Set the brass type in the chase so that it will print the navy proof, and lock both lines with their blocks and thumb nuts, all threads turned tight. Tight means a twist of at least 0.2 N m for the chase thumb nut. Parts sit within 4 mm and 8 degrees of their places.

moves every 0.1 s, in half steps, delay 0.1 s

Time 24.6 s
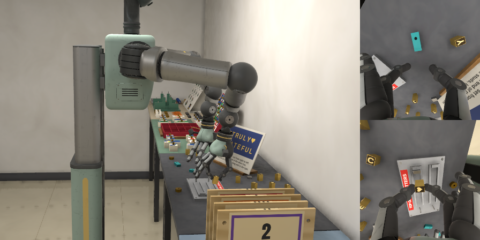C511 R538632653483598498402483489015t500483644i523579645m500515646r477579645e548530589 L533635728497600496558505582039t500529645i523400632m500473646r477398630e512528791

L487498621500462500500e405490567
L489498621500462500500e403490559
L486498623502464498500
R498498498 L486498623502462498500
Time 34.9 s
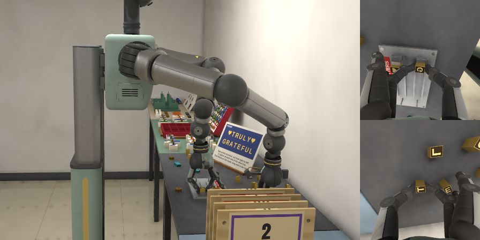C511 R583644616500600505497495600015t500484645i523579644m500516646r477579644e537537567 L527642648507600501401507489015t500517644i523416643m500485646r477422645e535532708

R498454500 Lm500499500r500500499
R498444502 L496498498500502500500t500501500
R498450502 L498494500t500501500i500501500m500500499r500499500
R498464502 L500484502t500502500i500498499m500499499r500496499
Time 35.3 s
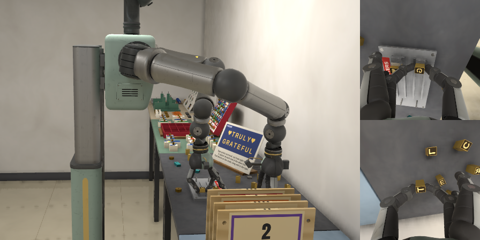C511 R583634616500600505497495600015t500484645i523579645m500516646r477579645e537532564 L526641647508600501401508489019t500519645i523416643m500483647r477422644e535532707

R496480504 L500462504t500506500i500495497m500494500r500493497
R496492506500496500500 L500440506500498500500t500511500i500488492m500491500r500488494
R483496515502482500500 L504416522500488500500t500509500i500489492m500492500r500487492
R466498529502466500500 L513394543500476500500i500493495m500495500r500488492
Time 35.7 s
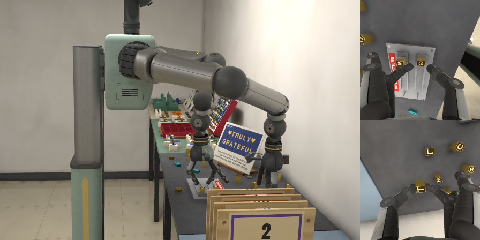C511 R583632617500600505495495600015t500484645i523579645m500516646r477579645e536531564 L527632648508600501401508487031t500526645i523409639m500476646r477413640e536527708

R446498548504446500500 L522378572500460500500t500502500i500495496r500489493e510408579
R429498565504430502500 L529370595500448502500i500496496e497378592
R418498574504418502500 L534368609500440502500r500494495e482372607
R416498578506412504500 L533372615502436502500i500493494e465380614
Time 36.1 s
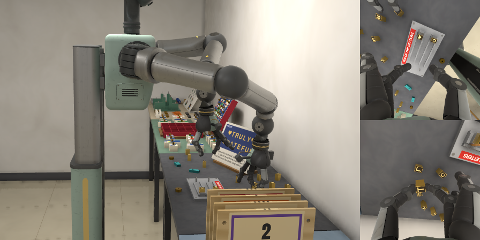C511 R568632630495600507445491583015t500484645i523579645m500516646r477579645e538531566 L533602667507600503413508451038t500529645i523404635m500473646r477400631e536500731

R410498579506406506500e528494550 L537388621502432502500i500492493e447384612
R407498581504406506500e535496565 L537416623502430502500i500493494e443414608
R414500578504412506500e534500575 L537452623500430502500i500497497e452464607
R420504574502418506500 L539482623500432502500i500499499r500499500
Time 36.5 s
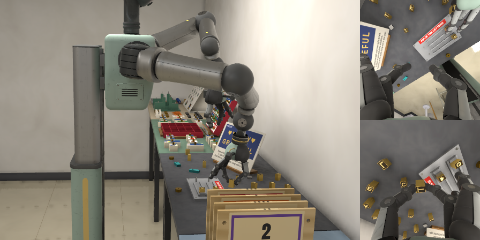C511 R548632647486599504405486527015t500484645i523579645m500516646r477579645e545530579 L541583694504600505450507414038t500529645i523397629m500473646r477398629e525482756

R437506559500434506500 L539498623502432500500e461502587
R455504543500452504500 L537502621502432500500e456494573
R472502522502474502500 L537500621502430500500e456502573
R488500505 L537498621502430500500e460516571
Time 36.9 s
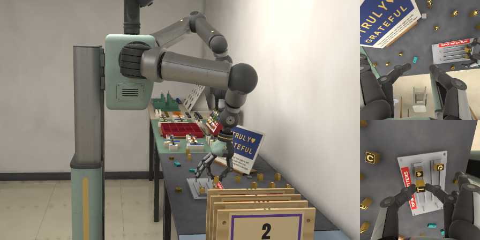C511 R538634657483598498402483490015t500484645i523579645m500516646r477579645e549531592 L550583721500600506500506400038t500529645i523397629m500473646r477397629e515482775

R496498498500500500500 L537498619502432500500e463522563
L537500621502432500500e464522555
L537500621502432498500e469522544
L537498623502430498500e473520536
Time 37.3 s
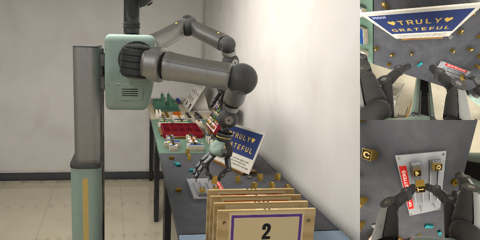C511 R538634657483598498402483490015t500484645i523579645m500516646r477579645e549531592 L558583748497600505550506414038t500529645i523397629m500473646r477397629e506487788

L537498619502432500500e482520527
L537500619502432500500e490520519
L535512617502432498500e499526514
L535528619502432498500e510532507
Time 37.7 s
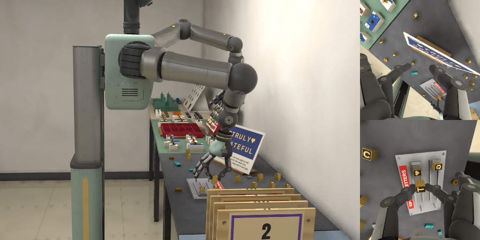C511 R538634657483598498402483490015t500484645i523579645m500516646r477579645e549531592 L567584775495600502587506451038t500529645i523397629m500473646r477397629e502492794

L533548613502436498500
L532564603502440498500
L524580584502452498500
L518586558502466498500
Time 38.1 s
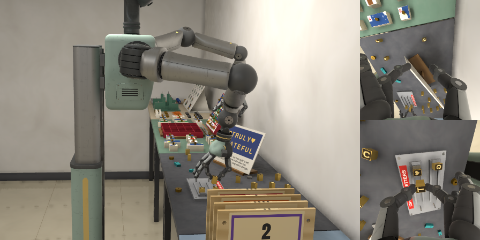C511 R538634657483598498402483490015t500484645i523579645m500516646r477579645e549531592 L573595796494600500599506491038t500529645i523397629m500473646r477397629e505499794

L508588527502482498500
L502588504
L498588496e517570493
L496586496e517566491
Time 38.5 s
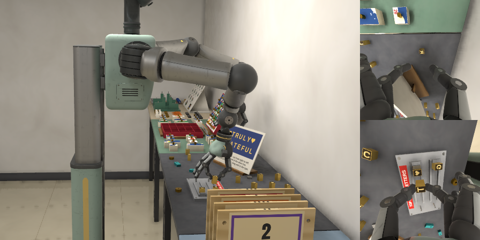C511 R538634657483598498402483490015t500484645i523579645m500516646r477579645e549531592 L575615802494600500600506502038t500529645i523397629m500473646r477397629e511512792

L494584498e517564487
L498576498e516560481
L496560498e515550483
L498542496
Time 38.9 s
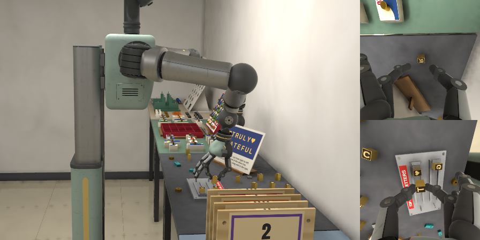C511 R538634657483598498402483490015t500484645i523579645m500516646r477579645e549531592 L575635802495600500600505502038t500529645i523397629m500473646r477397629e514528790

L496522496
hold
hold
L498496498500498500500
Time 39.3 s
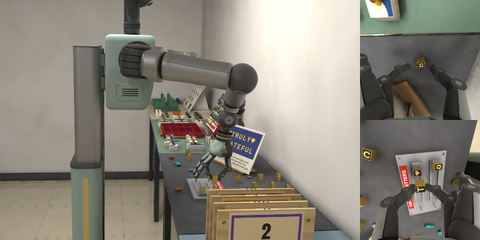C511 R538634657483598498402483490015t500484645i523579645m500516646r477579645e549531592 L575638802495600500600505502038t500529645i523397629m500473646r477397629e514530789

hold
hold
hold
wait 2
R498500496 L496496494
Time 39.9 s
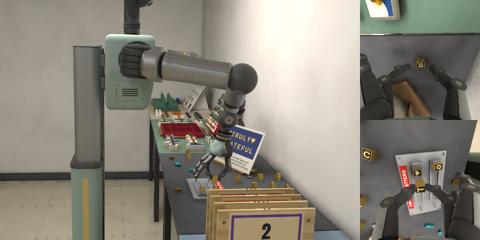C511 R538634657483598498402483490015t500484645i523579645m500516646r477579645e549531592 L575638802495600500600505503038t500529645i523397629m500473646r477397629e514530789

hold
hold
hold
R498512494500498502500 L498506498500502500500t500497500m500503500
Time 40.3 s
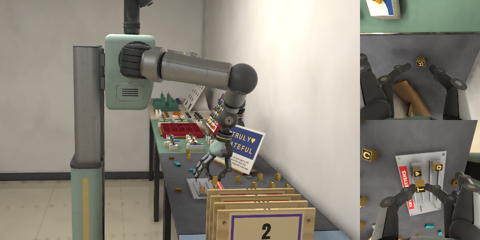C511 R538634656483598498402483490015t500484645i523579645m500516646r477579645e549531592 L575638802495600500600505503038t500529645i523397629m500473646r477397629e514530789

R501526492 L498514496t500496500m500504500
R500528494500500502500 L498520496t500496500m500504500
R500518496 L498520498t500496500m500504500
R498512496 L496514498t500496500m500504500
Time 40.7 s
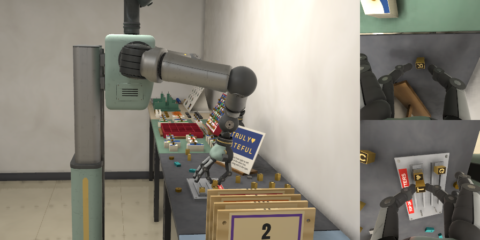C511 R538638656481598498402481489015t500484645i523579645m500516646r477579645e548534592 L576641801495600499600505502032t500526645i523397629m500477646r477397629e515532788

R498506498 L498506498t500496500m500504500
R500504498 Lt500496500m500504500
R502504498500500498500 L496498498t500496500m500504500
R498506498501500492500 Lt500496500m500504500
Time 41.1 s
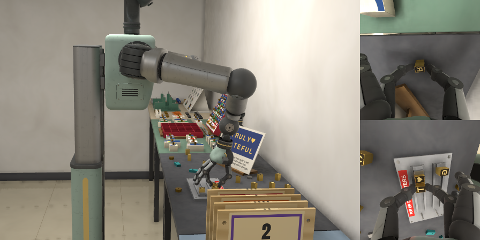C511 R538641655481598498402481489015t500484645i523579645m500516646r477579645e548535592 L576643802495600500600505502022t500521645i523397629m500482646r477397629e515534787

R494506496503500484500 Lt500496500m500504500
R492506493503500484500 Lt500496500m500500501
R495504492501500488500 Lt500497499i500501501m500506498r500501501
Lt500493497i500505504m500513494r500504504
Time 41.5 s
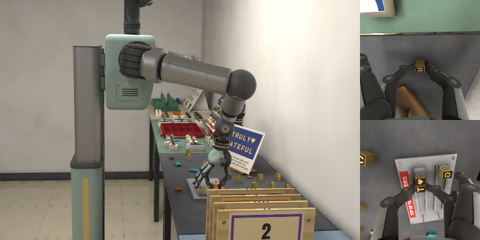C511 R538642655490599499401490489015t500484645i523579645m500516646r477579645e548536591 L576643801495600500600505502018t500519645i523397629m500483647r477397629e515534787

Lt500490496i500506505m500519492r500506505
Li500506505m500517493r500507505
Lt500489496i500506505r500506505
R496500496t500508497m500487495 L498492496i500506505r500507505
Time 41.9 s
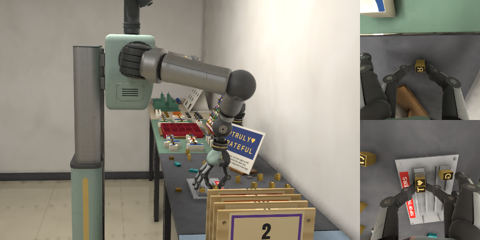C511 R538642655492600499401492489015t500484645i523579645m500516646r477579645e548536591 L575644802495600500600505502015t500518644i523403633m500485646r477403634e515534787

Rt500503499m500495498 L498476498i500507505r500507505
R498500496500498500500t500499500m500501500 L496456498i500506504r500507504
L498428498r500507504
R498498496500502500500t500499500 L498406498i500504502r500506504
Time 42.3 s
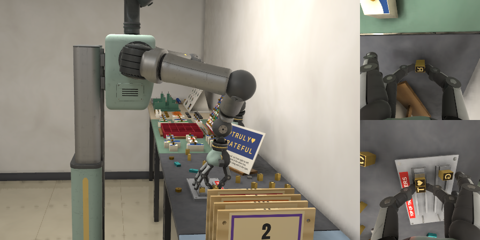C511 R538643655492600499401492489017t500483645i523579645m500518646r477579645e548536591 L576639802495600500600505502015t500518644i523410639m500485646r477411640e514531789

R498496498t500499500m500501500 L498390496i500504502r500507504
R498490498t500497500m500502500 L498384496i500504502r500504502
R498478498t500491500i500508496m500507500r500508496 L498384498i500505502r500501500
R498468498500502500500t500489500i500514492m500509500r500514492 L496384494i500505502r500501500
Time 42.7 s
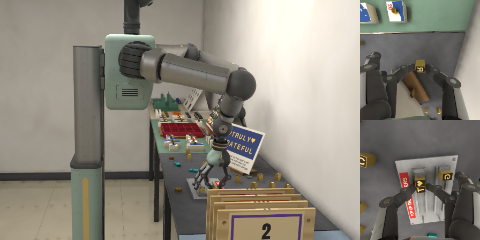C511 R538641654492600499401492489021t500481645i523579645m500520646r477579645e548535590 L576614801495600500600505502015t500518644i523415642m500485646r477419644e509515794

R506468498500516500500i500514492m500506500r500514492 L492388477i500505502r500502501e492436497
R514474499500534500500t500495500i500513491m500503500r500513491 L484400453500502502500e489424493
R522486496500558500500i500511492r500511492 L474422424i500503501r500503501e487432493
R530496496502576498500i500509493r500509493 L466446399500502502500e489448493
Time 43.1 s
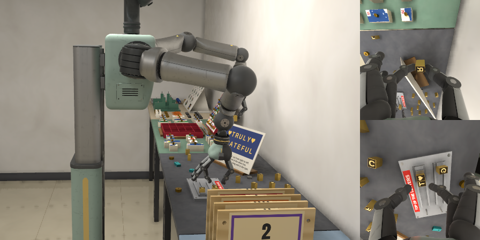C511 R540635654492600500401492508038t500472645i523595635m500527647r477595635e547533587 L573591795495600500600505501015t500518644i523421644m500485646r477420645e504500795

R537500495500590498500 L459470382500502504500e495466492
R540498497500596498500 L455490376e505484490
R542498497500600498500 L456498372500502504500e514480481
R540500497500598500500 L456498372498502504500e522476472
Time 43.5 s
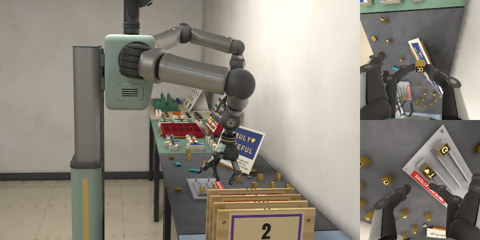C511 R549635654495600505428493569038t500471645i523602630m500527647r477602630e545536583 L564586770493600500600507500015t500518644i523423645m500485646r477422645e504493793

R540500497500600500500 L454498370498502504500e529484468
R540498495500598498500 L456498372e533494466
R540498497500600498500 L456498372498502504500e539496459
R540498499500598500500e501506508 L456502374e546498451
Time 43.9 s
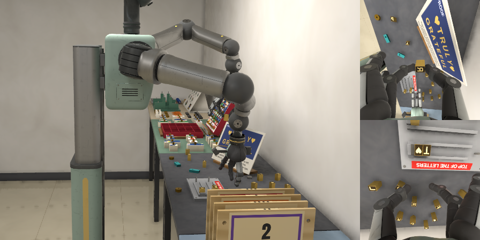C511 R558635654500600506495494600038t500471645i523602630m500527647r477602630e544539582 L555586742491600501600509499015t500518644i523423645m500485646r477422645e510490786

R540498499500600500500e507490517 L456514372498502504500e553506442
R540498499500600500500e509492517 L456532372e559518432
R540498499500598500500e508494521 L456552374498502502500e564532423
R538500499500598500500e508494525 L454570374498504504500e567546413
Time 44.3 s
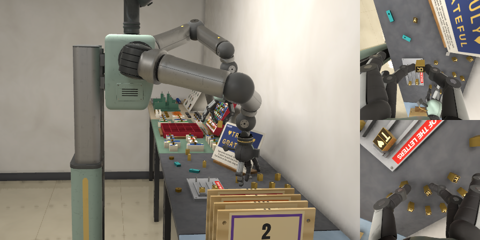C511 R568635654503600505565494576038t500471645i523602630m500527647r477602630e546537585 L545592714489599500599511497015t500518644i523423645m500485646r477422645e522493771

R538506499500594500500e506504525 L454582374e566558399
R532512498500582500500 L455586376498502502500
R526514498500566500500 L454590374498502502500
R516514499500546500500 L454590374498502502500
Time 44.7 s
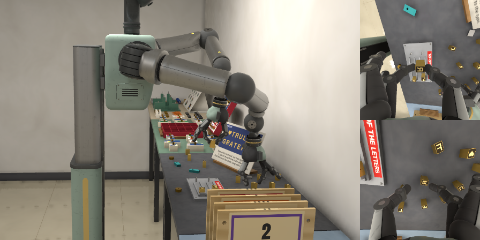C511 R576637653505600501598495519038t500471645i523602630m500527647r477602630e547540590 L536610686486599500599514495015t500518644i523423645m500485646r477422645e536508747

R506508500500524500500 L457584384500500502500
L462574397500500502500
R498498502 L468558419498502502500
L478538448
